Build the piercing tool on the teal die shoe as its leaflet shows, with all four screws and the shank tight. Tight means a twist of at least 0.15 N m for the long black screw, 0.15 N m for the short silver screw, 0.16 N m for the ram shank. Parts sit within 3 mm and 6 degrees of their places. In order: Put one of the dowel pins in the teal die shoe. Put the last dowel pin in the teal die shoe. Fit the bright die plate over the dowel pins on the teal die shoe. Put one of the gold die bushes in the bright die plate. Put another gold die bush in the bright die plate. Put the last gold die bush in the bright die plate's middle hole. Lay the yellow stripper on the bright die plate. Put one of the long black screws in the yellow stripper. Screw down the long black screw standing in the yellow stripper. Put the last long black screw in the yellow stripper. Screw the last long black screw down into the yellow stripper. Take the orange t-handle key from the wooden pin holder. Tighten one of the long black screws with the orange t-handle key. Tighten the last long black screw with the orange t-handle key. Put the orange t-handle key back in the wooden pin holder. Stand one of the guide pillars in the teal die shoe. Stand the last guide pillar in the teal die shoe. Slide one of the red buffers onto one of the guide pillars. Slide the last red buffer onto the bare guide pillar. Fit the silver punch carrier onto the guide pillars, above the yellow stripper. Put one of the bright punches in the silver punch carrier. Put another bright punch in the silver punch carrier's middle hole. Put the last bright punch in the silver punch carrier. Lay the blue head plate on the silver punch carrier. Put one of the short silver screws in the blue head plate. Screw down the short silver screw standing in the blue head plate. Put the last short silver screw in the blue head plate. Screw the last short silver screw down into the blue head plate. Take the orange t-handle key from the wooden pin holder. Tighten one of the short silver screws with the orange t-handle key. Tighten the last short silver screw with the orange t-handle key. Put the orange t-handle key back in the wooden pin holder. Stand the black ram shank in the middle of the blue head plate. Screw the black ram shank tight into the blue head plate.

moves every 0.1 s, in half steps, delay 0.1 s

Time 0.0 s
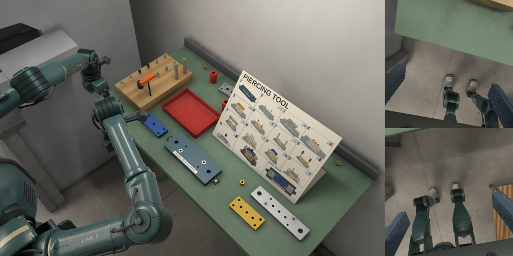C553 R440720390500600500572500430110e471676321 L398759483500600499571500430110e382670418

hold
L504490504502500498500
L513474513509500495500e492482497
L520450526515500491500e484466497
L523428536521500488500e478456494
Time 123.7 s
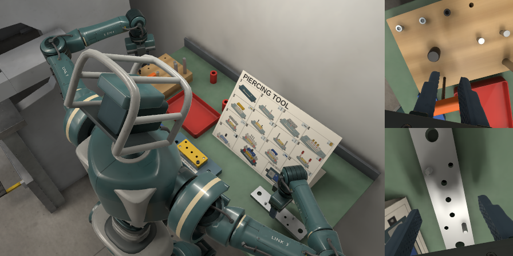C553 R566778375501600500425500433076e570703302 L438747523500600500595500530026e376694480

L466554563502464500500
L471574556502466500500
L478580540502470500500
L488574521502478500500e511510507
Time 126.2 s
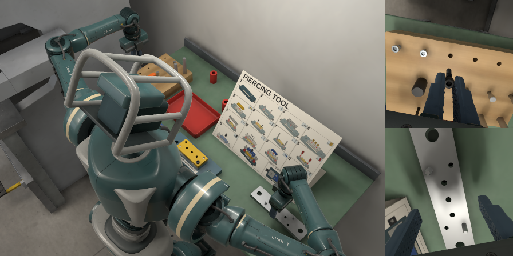C553 R566778375501600499425500433076e570703302 L432750533500600501574499567012e377694481

L541438429500480502500
L546454418498478500500e498482496
L550468412498476498500
L553480408498476500500
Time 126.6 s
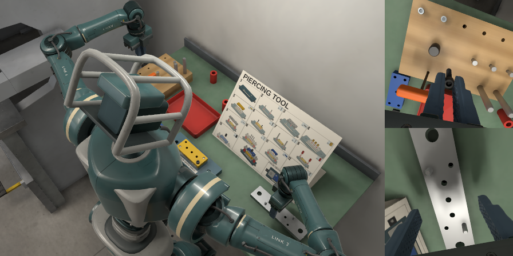C553 R566778375501600499425500433076e570703302 L441737517500600501562499578012e376690480

L553490406498476500500
L555498407498476500500
L555506407498476500500e527480511
L555512407498476500500e533474511
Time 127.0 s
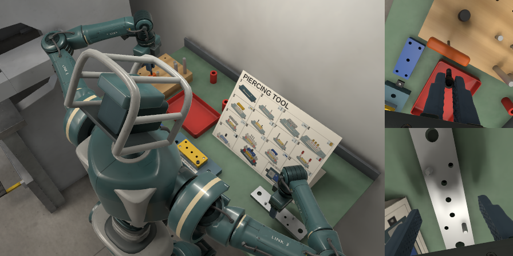C553 R566778375501600499425500433076e570703302 L453735497499600501547499588012e381687482

L555516407498476498500
L553520408498478498500
L553526408498478500500
L552530410498476500500
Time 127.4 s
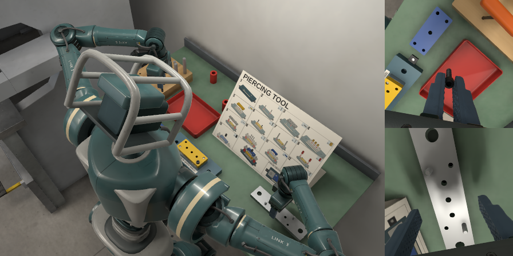C553 R566778375501600499425500433076e570703302 L464739476500600501530499595012e392682485

L552534412500476500500e581476514
L550540412500478498500e587478510
L550546414498478498500e594488507
L545552422498478500500e598498503
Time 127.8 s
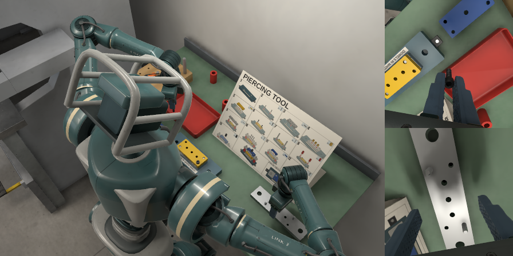C553 R566778375501600500425500433076e570703302 L476747457499600501513499599012e412678487

L541560429498480500500e597508499
L533560445498484498500
L521550468500488498500
L509534485
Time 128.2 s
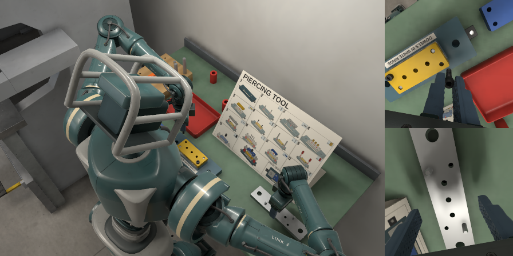C553 R566778375501600499425500433076e570703302 L484759443499600500499500600012e430681487

hold
hold
hold
L500512500
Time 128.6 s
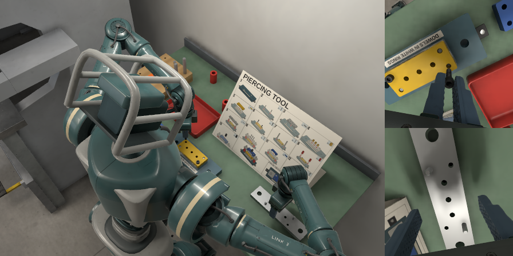C553 R566778375501600500425500433076e570703302 L484762442500600501498499600012e431682487

L500524500498500500500
L500526502
L500522500
hold
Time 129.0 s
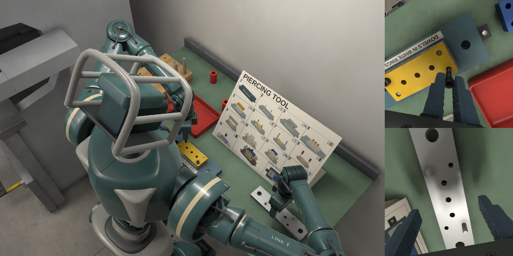C553 R566778375501600499425500433076e570703302 L484766442500600500498500600012e431684488

hold
L500500500
hold
L500502500
L500514500
L500526500
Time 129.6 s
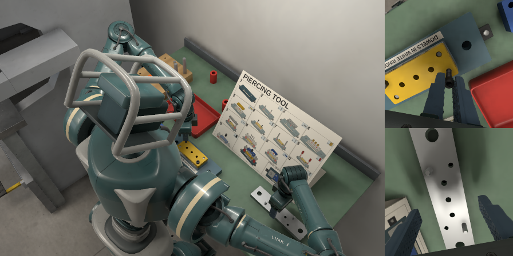C553 R566778375501600500425500433076e570703302 L485768442500600500498500600012e432686488

L500530502
L500528502500506498500
L500516500500544498500e508502497
L500504500502586500500e508492497
